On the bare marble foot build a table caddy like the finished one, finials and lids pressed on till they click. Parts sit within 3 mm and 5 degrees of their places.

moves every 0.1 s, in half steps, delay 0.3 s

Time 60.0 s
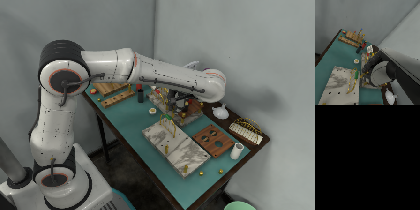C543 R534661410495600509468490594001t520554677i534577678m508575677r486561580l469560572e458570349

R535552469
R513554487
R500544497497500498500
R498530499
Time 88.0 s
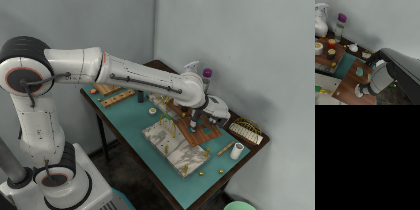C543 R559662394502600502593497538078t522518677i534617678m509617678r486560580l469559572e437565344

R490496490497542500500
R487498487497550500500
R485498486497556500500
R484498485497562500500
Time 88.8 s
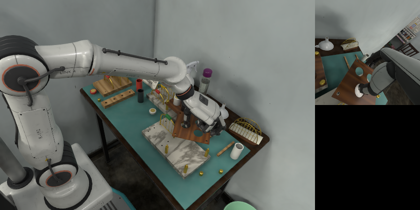C543 R553661388503600501593498462078t522518677i534617678m509617678r486560580l469559572e435564345

R482502484498572503500
R481504482498574503500
R481504482498572503500
R481506482498574503500
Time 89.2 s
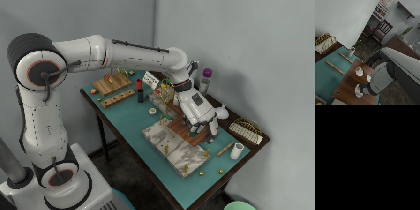C543 R549660384503600500559498419078t522518677i534617678m509617678r486560580l469559572e443566351

R481506482499572504500
R481508482499574504500
R481510482500572503500
R481514482500572503500
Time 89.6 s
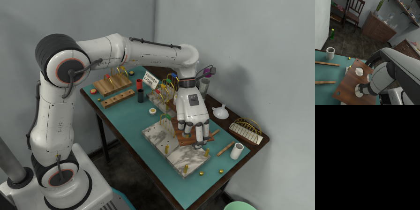C543 R544662380502600499501499400078t522518677i534617678m509617678r486560580l469559572e454570358

R481514482500570503500
R481518482500568503500
R482522484500560503500
R485528486500550503500
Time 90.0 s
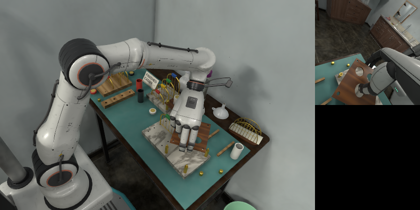C543 R541664377501600499455499411078t522518677i534617678m509617678r486560580l469559572e464574361

R490534490502536501500
R493534492502522501500
R495528496502510501500
R498518499
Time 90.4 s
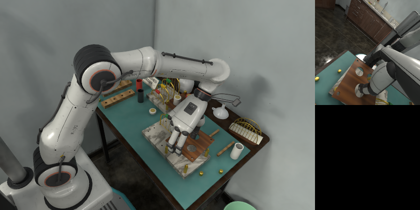C543 R538670375500600499425499434078t522518677i534617678m509617678r486560580l469559572e470577360

hold
hold
hold
hold
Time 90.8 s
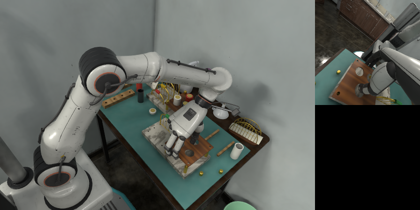C543 R538675374499600499422499438078t522518677i534617678m509617678r486560580l469559572e472578360

hold
hold
hold
R496502499
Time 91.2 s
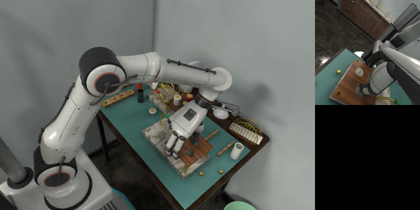C543 R538675374499600500422499437078t522518677i534617678m509617678r486560580l469559572e472578360

R493504499
R493502499
R494500498502500501500
R497502498
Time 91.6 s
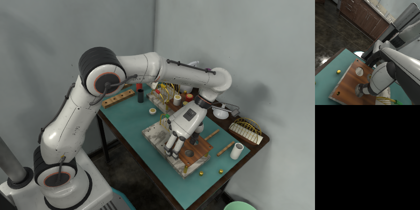C543 R537675374499600499422499437078t522518677i534617678m509617678r486560580l469559572e472578360

R498504499
R498506499
R498506499
R498504499
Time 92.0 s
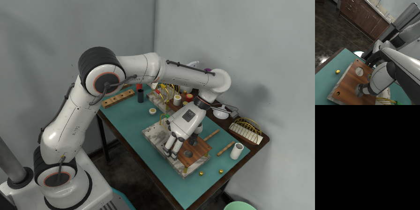C543 R536676374498600500422499437078t522518677i534617678m509617678r486560580l469559572e472578360

hold
hold
hold
R498504499t501519498i500491500m499489498r500501499
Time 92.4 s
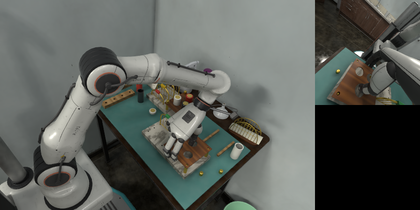C543 R536677374498600500422499437078t522518677i534617678m509617678r486560580l469559572e472578360

R498510499t501517498i500492499m499491498
R498512499t500514499i500493500
R498508499t500513499i500494500m500492499
Rt500512499i500495500m500493499
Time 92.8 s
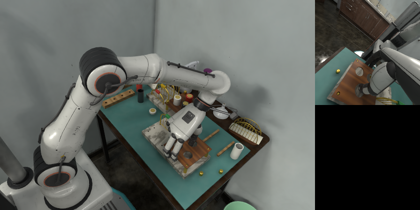C543 R536679374498600500422499437079t522517677i534617678m509617678r486561579l469559572e472578360

Rm500494499
Rt500511499
Ri499496500
Rt500508500i500497500m500496500
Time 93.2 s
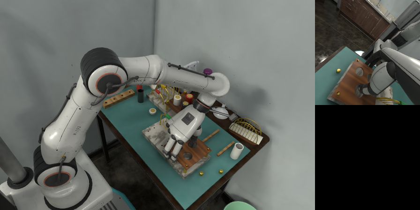C543 R536680374499600500422499437079t522517677i534617678m509617678r486561579l469559572e473578360

Rt500503500i500499500m500499500
R498498499t500499500i500501500m500501500
R498496499t500499500i500501500m500501500
R497496498t500498500i500502500m500502500
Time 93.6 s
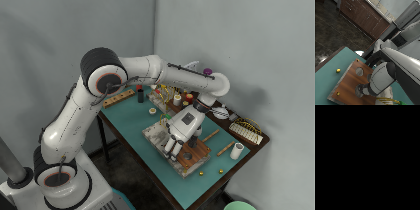C543 R536680374498600500422499437080t522516677i534618678m509618678r486561579l469559572e473578360

Rt500498500i500503500m500502500
Rt500495500i500505500m500505500r500499502l500499502
Ri500503500m500503500l501496504
Rr500497509l500499506
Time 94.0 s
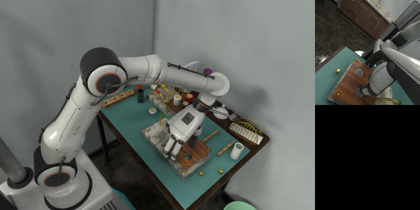C543 R536679374499600500422499437085t522514677i534620678m509620678r486561579l469559572e472578360

R498496499t500503500i500498500m500497500r500497513l501498511
R498486499t500510500i500492500m500491500
R501472498t500512500i500489500m500488500
R508460496500492500500t500511500i500489500m500488500
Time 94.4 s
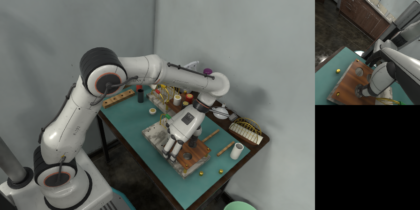C543 R536679374498600500422499437091t522510677i534623678m509622678r486557589l469557580e472578360

R518454494500482500500t500496500i500488500m500487500
R537464488497466500500i500487500m500487500
R558480482497452500500i500487500m500487500
R569494480497442500500t500501500i500496500m500499500
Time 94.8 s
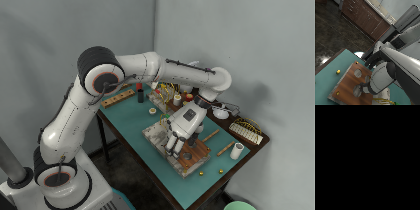C543 R538672373499600500426499432064t522521677i534608678m509606678r486557594l470556585e471577360

R573502478496436499500t500515499i499497499m500497498r500500498l501500498
R576512478496432499500t500504500i500496500m500496500r499500500l501500500
R574516477497434498500t500505500i500495500m500495500r500500501
R573522476498436496500t500506500i500496500m500497500r500500501l500500501
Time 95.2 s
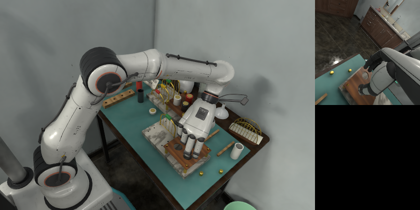C543 R552669369498600497459497409056t522520677i534598678m509597678r486557593l470556584e473579361

R571528477498438496500t500513500
R563538481498444496500t500514500m500499500
R552544485499452494500t500503500i500498500m500499500
R533546490499468494500t501510498i499493499m500494499r500500497l500500498
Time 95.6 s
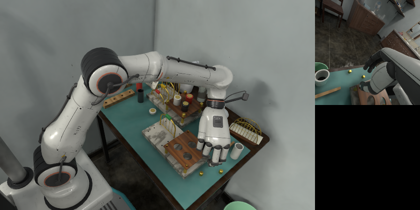C543 R568674364499600495506495400041t522530677i534592678m509592678r486557594l470555585e473579361

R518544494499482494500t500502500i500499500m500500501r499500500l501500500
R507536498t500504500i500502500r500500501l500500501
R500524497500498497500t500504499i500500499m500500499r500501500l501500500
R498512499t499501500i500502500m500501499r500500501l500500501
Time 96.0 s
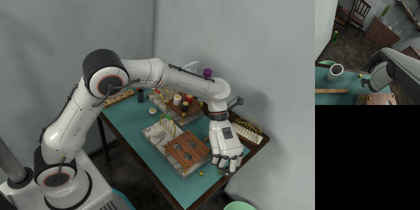C543 R577684362502600494531494405026t522541676i533588678m509589677r486557592l470555584e474579360

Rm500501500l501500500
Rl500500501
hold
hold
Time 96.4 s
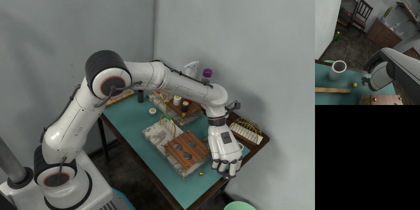C543 R577688361503600494532493405028t521541676i533591678m509591677r486557594l470555585e475580360

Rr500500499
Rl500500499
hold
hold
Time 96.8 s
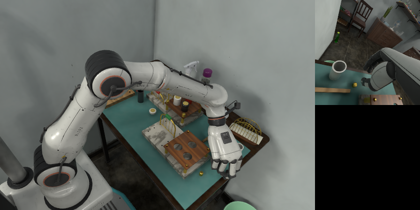C543 R577688361503600494532493405030t521541676i533592678m509592678r486557594l470555585e475580360

R497484500500498500500l501500500
R498470503500494500500
R499462512500486500500
R498468519500478500500
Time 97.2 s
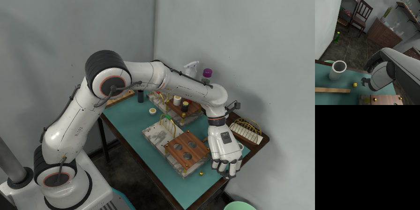C543 R577687361503600494532493406030t521541676i533592678m509592678r486557594l469555584e474579360

R499472524500470500500
R499480527500466500500
R499486530498464499500
R498492529498464499500
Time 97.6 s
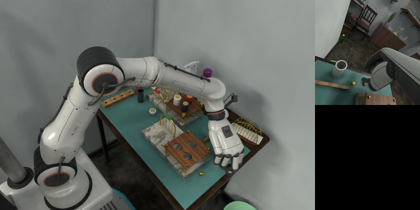C543 R577680365503600494546493412030t521541676i533592678m509592678r486557594l470555585e469576359

R498498529501466498500
R499508524501470498500
R498524516500480500500
R497538508500490500500
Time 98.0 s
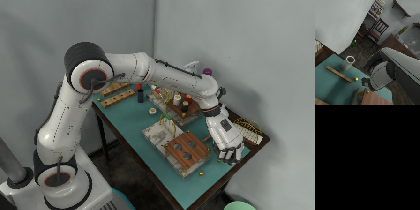C543 R577678372505600494568492427030t521541676i533592678m509592678r486557594l470555585e464573357

R499538502
R498528499
R498514499
hold
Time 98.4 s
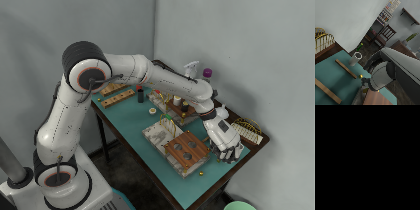C543 R577685374506600494575492434030t521541676i533592678m509592678r486557594l470555585e464574358

hold
hold
hold
hold
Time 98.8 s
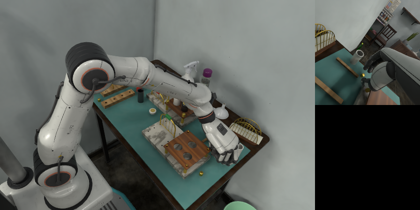C543 R577687374506600494575492434030t521541676i533592678m509592678r486557594l470555585e465574358

hold
R500506497t500504500i500496500m500496500
R500514497
R500522497t500501500i500501500m500499500
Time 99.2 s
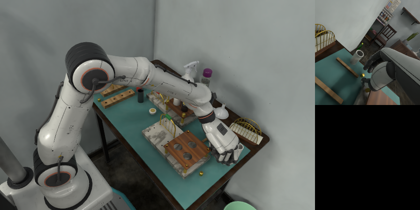C543 R577687374506600494575492434030t521541676i533592678m509592678r486557594l470555585e465574358

R498520499t501505499i500499500m500498499r500501498l500500498
R498512499t501500500i500500501m500499500r500501500l501500500
Rt500504499i500497499m500497499r500500499l500500499
Rt500508498i499495498m500496498r500500496l500501497
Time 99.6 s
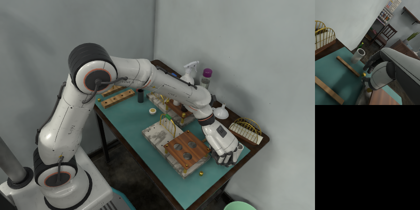C543 R578692374506600494575492434023t521545676i533590678m509588678r486557593l470556584e467575359

Rt499502501i500497500m500498501r500500501l500500501
R498500499m500498501
Rt500500501i501498501m500497501r500500503
Rt500504500i500496500m500495500
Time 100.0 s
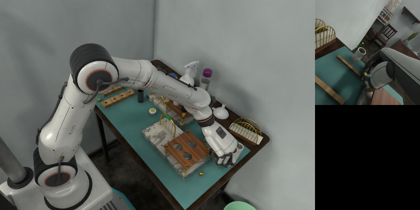C543 R578692374506600494575492434013t522551675i533585677m509584677r486557591l470556582e467575359

Rt500505500i500495500m500496500
Rt500504500i500495500m500495500
Rt500499500i500500499m500495500
Ri500501499m500495500
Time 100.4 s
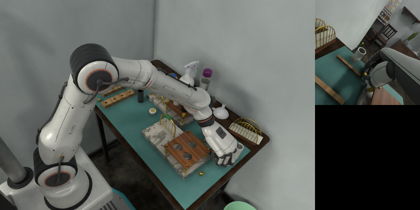C543 R578692374506600494575492434009t521551677i534583678m509580678r486557594l470555585e467575359

Rt501504499i499496499m500500499
Rt501509498i499494499m500499498r500500497l500500497
Rt501511497i499493499m500498498r500500496l501501496
Rr500500496
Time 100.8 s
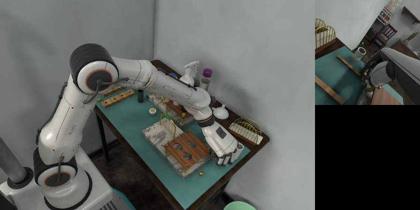C543 R578692374506600494575492434007t521551677i534582678m509576678r486557594l470555585e467575359

Rr500500496l501501496
Rr500500496
Rt502508498r500501496l501501497
Ri498493498r500501496l500501497
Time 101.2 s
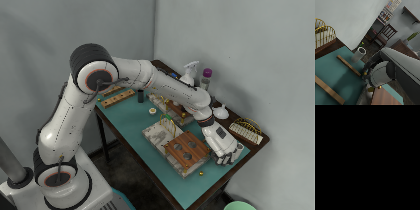C543 R578692374506600494575492434004t521553676i534581679m509575677r486557589l470557580e467575359

hold
Rm500499500r499501496l500501497
hold
Ri499493497r500501497l500501497
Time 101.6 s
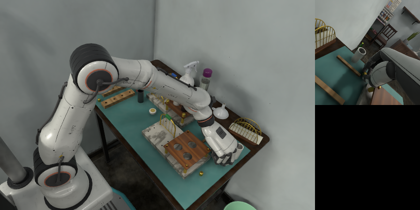C543 R578692374506600494575492434004t521553676i534581679m509575677r486558584l470558576e467575359

Ri499492497r500502498
hold
Rt502509498r499502499
R500496500t502510497
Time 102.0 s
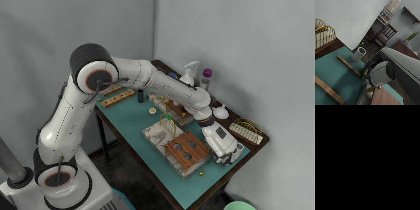C543 R578692374506600494575492434004t520553676i534581678m509575677r486559580l469559573e467575359

R500484500
R498468499t503510497
R498444499i497492497
R497430500500498500500t503510497
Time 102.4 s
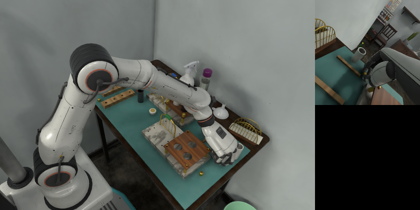C543 R578691374506600494575492434003t520553676i535581678m509575677r485561579l469559572e467575359

R489428501500486500500t503511497i498491497m500498499
R479434501500472500500
R473448502500466500500i498490497
R473464502502466501500
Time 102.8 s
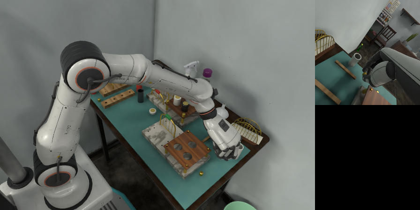C543 R577678374506600494577492437003t520554676i534581678m509575677r485561579l469559572e460571356

R473472502502466501500
R473476502500466500500
R473480502500466500500
R475484503502466501500t504512496
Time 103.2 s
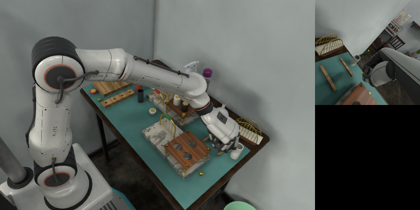C543 R571669375507600496591492459003t520554676i534581679m509575677r485561579l469559572e448567349

R475488503502468501500
R478494503502472501500
R482506501502476501500
R487514500502482501500
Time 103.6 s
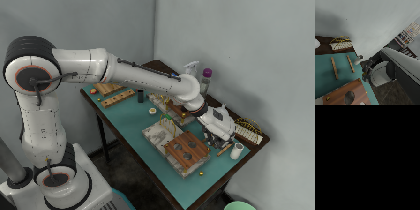C543 R566666376508600497598492484003t521554676i534581679m509575677r485561579l469559572e439565345

R493520499
R497518500t504511497i497489496
R498512499
R498504499501500498500
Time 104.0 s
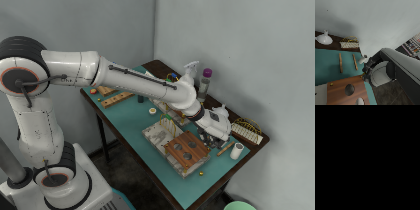C543 R563669376507600498600493498003t521554676i534581679m509575677r485561579l469559572e436565343

Rm500499500
hold
hold
hold
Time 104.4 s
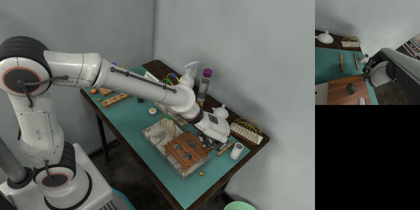C543 R563671376508600499600492497003t521553676i534581679m509575677r485561579l469559572e437565343

hold
R501500498
hold
hold
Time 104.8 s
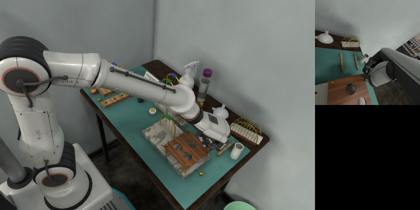C543 R563671376508600499600492497003t521553676i534581679m509575677r485561579l469559572e437565343

hold
hold
hold
hold
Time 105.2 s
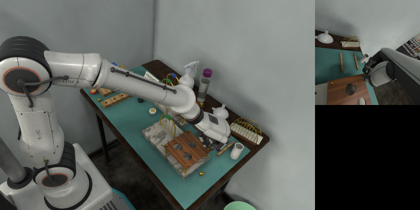C543 R563671376508600499600492497003t521553676i534581679m509575677r485561579l469559572e437565344

R498502499
R498506499
R498508499
R498506499
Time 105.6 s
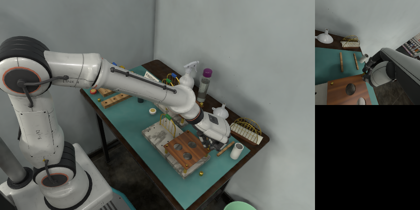C543 R563671376508600499600492497003t521553676i534581679m509575677r485561579l469559572e437565344

R500504500
R500504500
R498508499
R498510499
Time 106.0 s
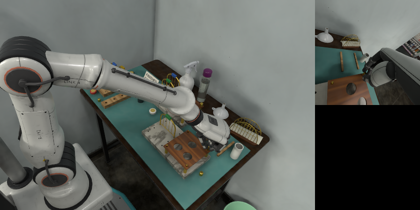C543 R563673376508600499600492497003t521553676i534581679m509575677r485561579l469559572e438565344

R498508499
hold
hold
hold
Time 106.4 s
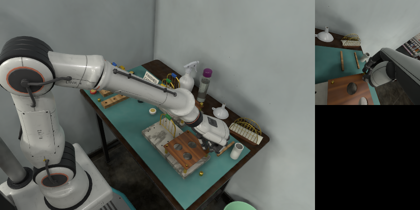C543 R563674376508600499600492497003t521553676i534581679m509575677r485561579l469559572e439565344

R500496500t502506498i499495498m499500500
Rt500499500i500499500m500499500
R500496500i500501500m500501500
R501496498t500499500i500501500m501502500
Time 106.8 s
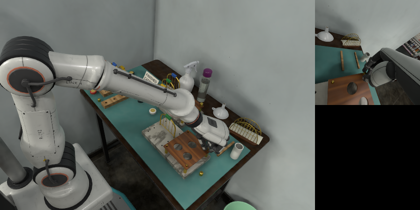C543 R563674376508600499600492497003t521553676i534581679m509575677r485561579l469559572e439565344

R504490498t500498500i500502500m500503500
R506486499t500497500i499503500m500504500
R511480499t501492500i499507499m500511500r500500504l501498504
R520478498t501491500i500508499m500513500r500499506l500498504
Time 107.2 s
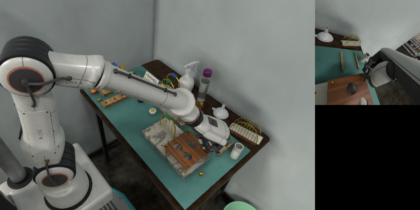C543 R564673376508600499600492497008t520551677i534583679m509577677r485561579l469559572e439565344

R525486497m500510501r501495507l501498508
R527494498i500502500r500498507l501498506
R517500498r500501505l500500504
R507502498r500501505l500500502
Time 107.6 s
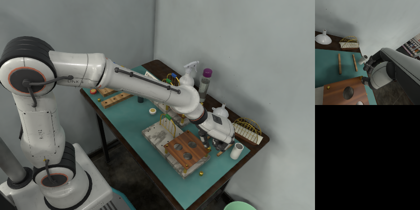C543 R568670376508600499600492497027t521542677i534592678m509590677r486558586l469557577e440565344

R500508497r500500503l501500503
R498512499l501500502
R497516498r500499501l501500502
R496522499r500499501l500499501
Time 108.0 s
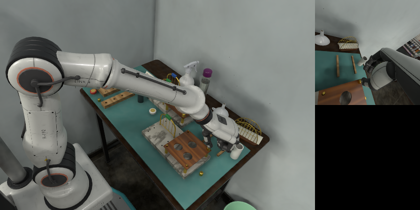C543 R570671375508600499600492497029t521541677i533592678m509591678r486558592l469556583e443565345

R495526496
R495530496
R497532495
Rt501496502
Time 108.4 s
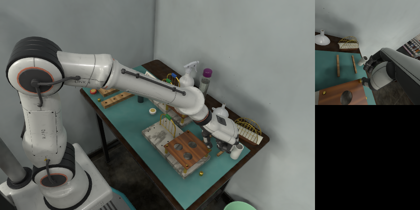C543 R570671376508600500600492497026t521544676i533592678m509591678r486557594l469555585e443565345

R501522496t501495502
R502510497t501494503
R504498498t501493502
R502488497t502494502
